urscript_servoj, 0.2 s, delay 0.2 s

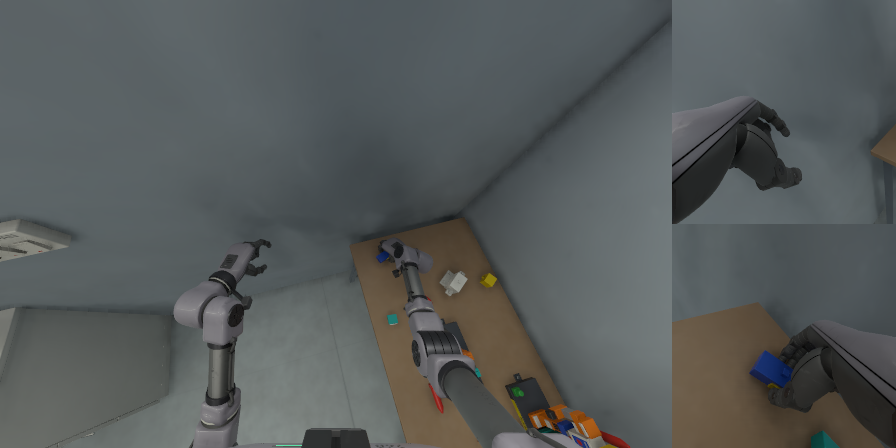R joints 15 1 53 33 -40 -53, 499 -220 18, 1 0 -100, 84 54 0, 35, tips 15 20 124, 22 69 125, 5 70 125, -11 40 66, -27 38 59. L joints -21 3 136 19 -59 0, 404 214 329, 30 -29 -91, -94 7 -33, 31, tips 15 -14 125, 23 -78 126, 5 -44 74, -11 -40 66, -27 -38 60. Torso joints 670. Base. Head 0 66. Camera 219 0 980, 41 0 -91, 0 -100 0
servoj([0.2573, 0.0233, 0.9264, 0.5722, -0.6954, -0.9291]) # right
rq_move(162) # right
set_thumb([0.015, 0.020, 0.124]) # right
set_index([0.022, 0.069, 0.125]) # right
set_middle([0.005, 0.070, 0.125]) # right
set_ring([-0.011, 0.040, 0.066]) # right
set_little([-0.027, 0.038, 0.059]) # right
servoj([-0.3603, 0.0599, 2.3718, 0.3358, -1.0302, 0.0041]) # left
rq_move(171) # left
set_thumb([0.015, -0.014, 0.125]) # left
set_index([0.023, -0.078, 0.126]) # left
set_middle([0.005, -0.044, 0.074]) # left
set_ring([-0.011, -0.040, 0.066]) # left
set_little([-0.027, -0.038, 0.060]) # left
set_torso([0.670])
set_base([0.000, 0.000, 0.0000])
set_head([0.0012, 1.1525])

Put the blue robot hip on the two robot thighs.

servoj([0.0579, 0.0271, 1.3154, 0.3341, -0.7858, -0.5184]) # right
rq_move(208) # right
set_thumb([0.017, 0.037, 0.121]) # right
set_index([0.022, 0.062, 0.124]) # right
set_middle([0.005, 0.061, 0.122]) # right
set_ring([-0.011, 0.040, 0.061]) # right
set_little([-0.027, 0.038, 0.056]) # right
rq_move(170) # left
set_ring([-0.012, -0.040, 0.066]) # left
set_base([0.000, 0.000, -0.0002])
